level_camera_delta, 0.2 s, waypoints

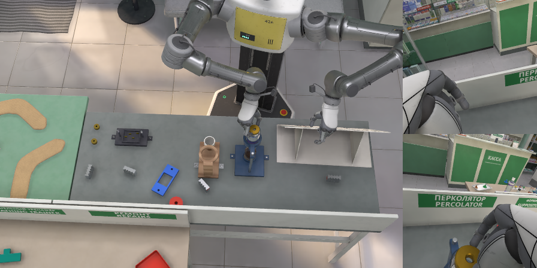R 180 1730 893, 28 94 -19, -59 1 -81, 25, tips 15 21 122, 17 76 124, 7 48 67, -11 47 60. L 408 1663 842, -34 94 -6, -18 0 98, 38, tips 13 -13 128, 16 -89 129, 7 -47 80, -11 -43 71. Base. Camera 2812, -2 89 45, 100 2 0

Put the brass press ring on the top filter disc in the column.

R499503500500500500499t500499500i500501500m500500500r500500500 L500500500500500500501t500500500i500500500m500500500r500500500 B500500500
